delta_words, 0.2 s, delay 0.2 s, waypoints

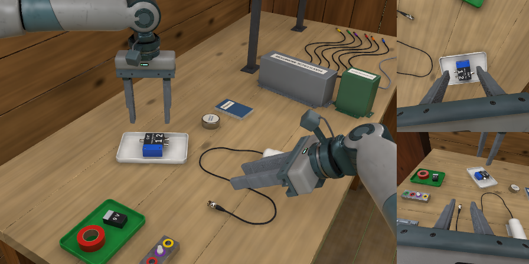R 93 534 614, -70 57 42, 51 -1 86, 40. L -115 532 827, 0 100 0, -100 0 1, 72. Camera 653, 0 57 82, 100 -1 0

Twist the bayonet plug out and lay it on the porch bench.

R down 1 tipaway 0 L up 8 away 1 tipaway 0
